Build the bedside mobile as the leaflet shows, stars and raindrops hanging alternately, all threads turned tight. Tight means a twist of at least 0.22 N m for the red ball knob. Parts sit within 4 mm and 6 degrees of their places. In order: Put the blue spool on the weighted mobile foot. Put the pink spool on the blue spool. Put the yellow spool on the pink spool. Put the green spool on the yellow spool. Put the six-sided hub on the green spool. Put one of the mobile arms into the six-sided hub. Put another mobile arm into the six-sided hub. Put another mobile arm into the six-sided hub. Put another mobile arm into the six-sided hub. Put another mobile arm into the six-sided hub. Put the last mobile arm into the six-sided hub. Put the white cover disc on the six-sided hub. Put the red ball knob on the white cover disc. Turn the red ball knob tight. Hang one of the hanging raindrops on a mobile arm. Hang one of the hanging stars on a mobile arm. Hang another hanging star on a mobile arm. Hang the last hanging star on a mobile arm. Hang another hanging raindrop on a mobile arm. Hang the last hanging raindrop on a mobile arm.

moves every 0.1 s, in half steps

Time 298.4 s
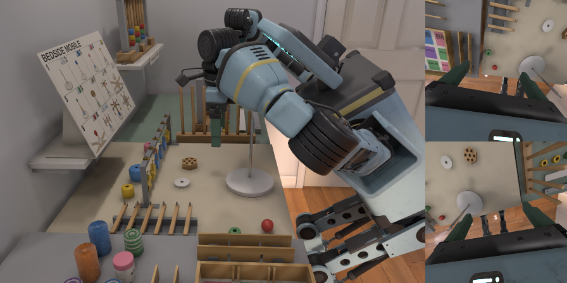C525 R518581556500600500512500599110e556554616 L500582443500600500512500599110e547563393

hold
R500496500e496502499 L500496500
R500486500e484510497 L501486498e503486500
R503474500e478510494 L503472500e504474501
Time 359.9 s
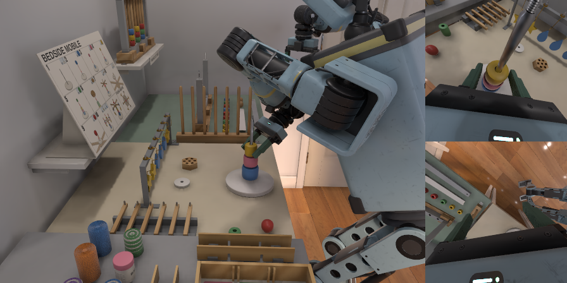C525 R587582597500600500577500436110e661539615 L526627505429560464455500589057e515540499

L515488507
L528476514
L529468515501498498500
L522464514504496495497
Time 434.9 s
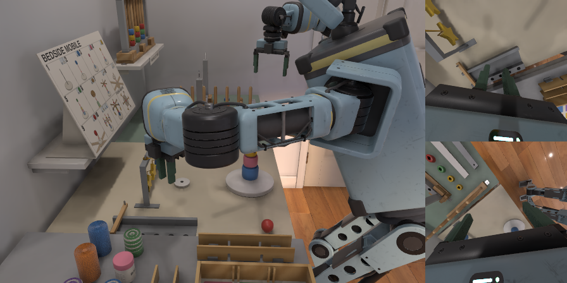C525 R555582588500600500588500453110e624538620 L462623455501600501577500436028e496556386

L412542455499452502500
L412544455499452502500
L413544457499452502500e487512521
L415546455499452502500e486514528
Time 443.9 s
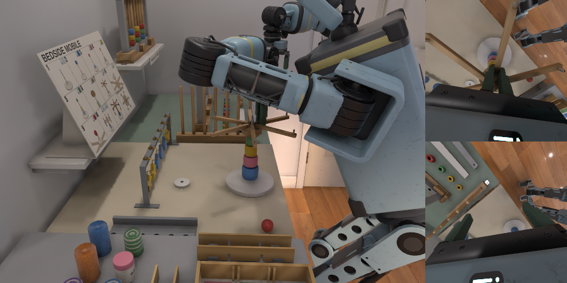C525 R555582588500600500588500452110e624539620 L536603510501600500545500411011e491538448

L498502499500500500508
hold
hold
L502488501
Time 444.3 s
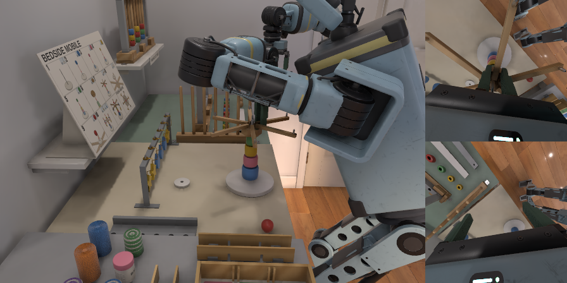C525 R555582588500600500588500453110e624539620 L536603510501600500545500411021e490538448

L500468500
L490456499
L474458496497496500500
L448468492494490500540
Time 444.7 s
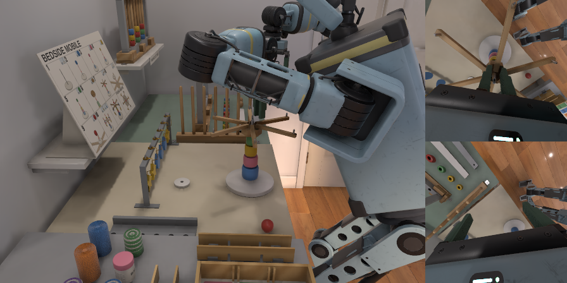C525 R555582588500600500588500453110e624539620 L534595510501600499546499411019e491534445

L421480490493486499540
L402494491493482499540
L395508499494478500537e494506471
L398520504496480502500e494510482
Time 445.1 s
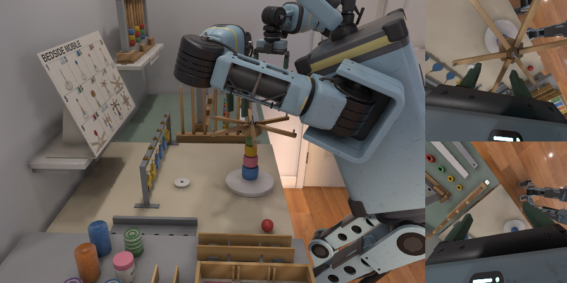C525 R555582588500600500588500453110e624539620 L514593508502600495557495418070e489535438

L406530511499482502500e493524496
L416548512499486502500
L426566510502492501500
L434576503503496503500
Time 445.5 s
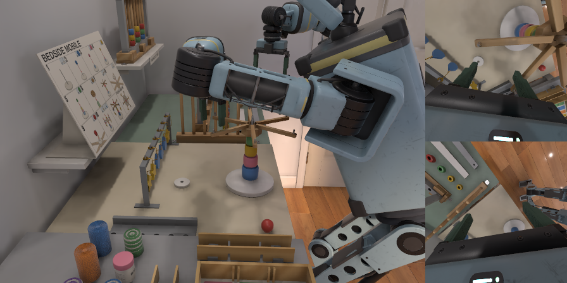C525 R555582588500600500588500452110e624539620 L497601510502600494565494424078e487542437

L439586497503496503500
L444592494503498503500
L447594491504500501500
L448592490504500501500
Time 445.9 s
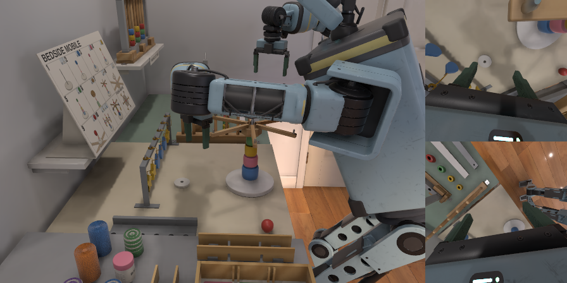C525 R555582588500600500588500453110e624539620 L482623509501600496567496426078e486554435

L451594489
L454594489503500503500e500546500
L458594490503500503500e502544504
L467582492
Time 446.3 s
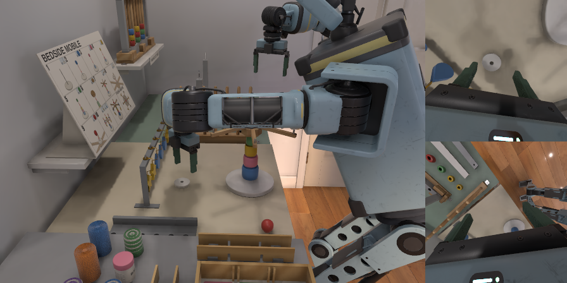C525 R555582588500600500588500453110e624539620 L472644507501600498567498426078e485565436

L481564497502500501500
L493538499
L498516499502500501500
L500502500
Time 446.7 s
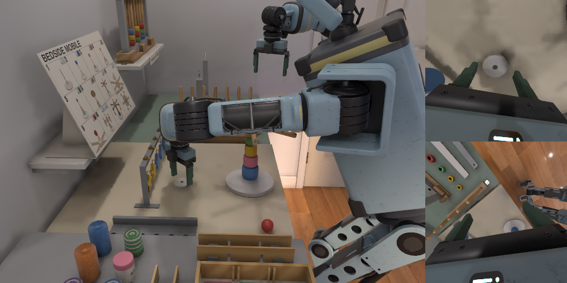C525 R555582588500600500588500452110e624539620 L469653506500600499567499426078e486570437

hold
hold
hold
L500510503
L500520506501498498500
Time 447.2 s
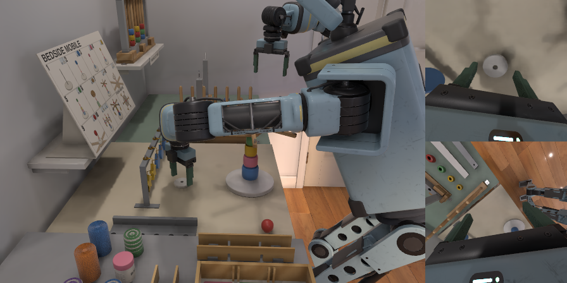C525 R555582588500600500588500453110e624539620 L469654507500600500567500426078e486571437

L499522504
L499516502500500500460
L499510502500500500460
L500506500500500500460
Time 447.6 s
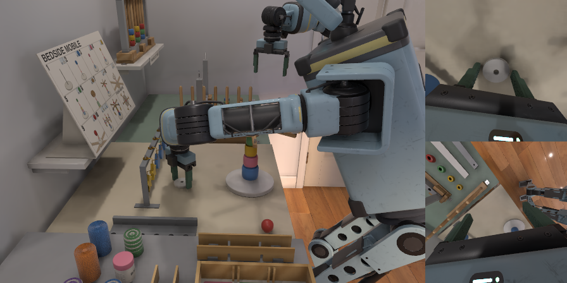C525 R555582588500600500588500453110e624539620 L469658507501600500567499426060e487573438

L502502501500500500460
L502502501500500500490
L500502500500500500490
L500502500500500500490
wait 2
L500480500
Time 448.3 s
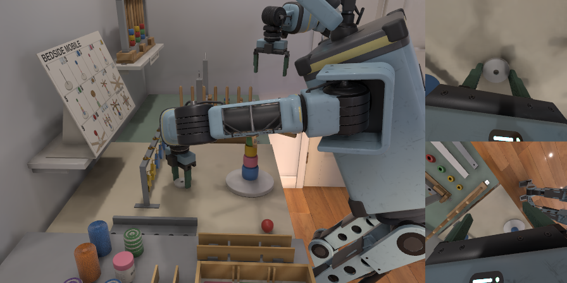C525 R555582588500600500588500453110e624539620 L469658507500600500568500426057e487573438

L504454501
L514428502500502500500
L528414501500504500500
L537408503499506502500e495442490
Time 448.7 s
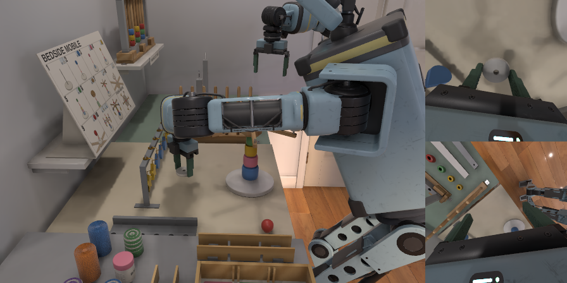C525 R555582588500600500588500453110e624539620 L472644508500600500566500425057e485565435

L543408505497506500500
L547410507498506499500
L549410505498508499500
L551412505498508499500
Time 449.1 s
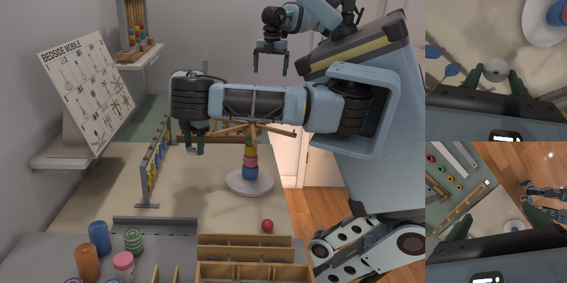C525 R555582588500600500588500452110e624539620 L482624509499600499562500422057e485554433

L551412505498506499500
L554414505497506500500
L556416503499508502500
L561424503500508500500e512450508
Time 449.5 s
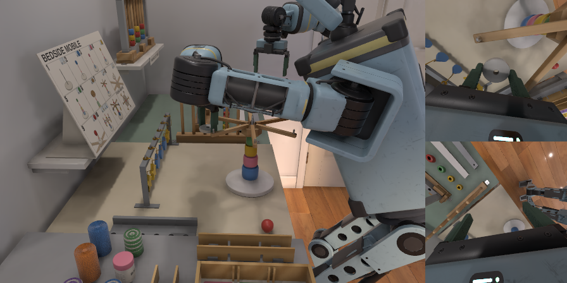C525 R555582588500600500588500452110e624539620 L494604509499600498558499419057e487544434

L567430502500508497500
L577440503500508497500
L585450505500508497500
L591462508498508499500
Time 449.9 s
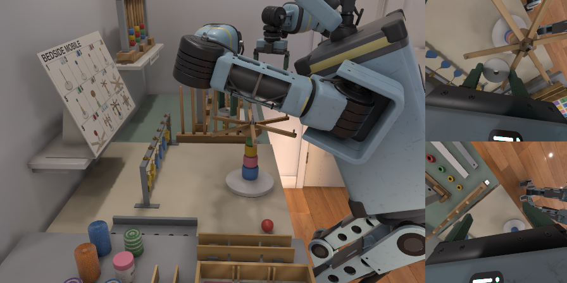C525 R555582588500600500588500452110e624539620 L511591510500600498553499415057e489534437

L594472507501508498500
L594488507501508498500
L588500505501508498500
L571508503503506500500
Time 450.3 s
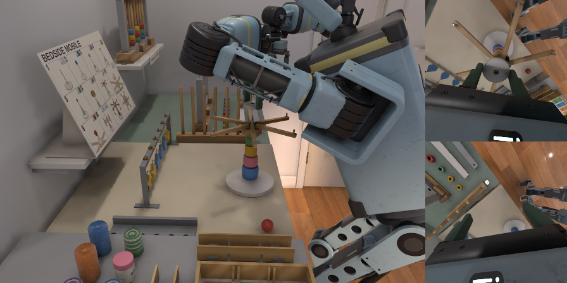C525 R555582588500600500588500452110e624539620 L532588511500600499548499412057e493530445

L548510502504504498500
L523508501
L506504500
hold
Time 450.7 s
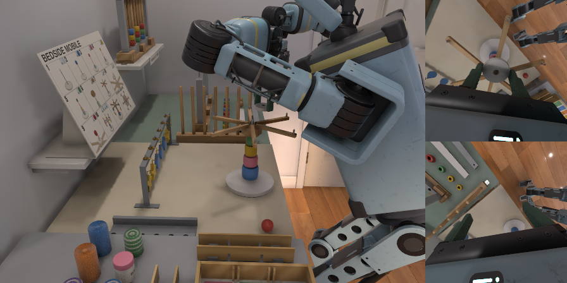C525 R555582588500600500588500453110e624539620 L538589512500600500546500411057e493530448

hold
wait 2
L485500493
L471500485
L465500480497502500500
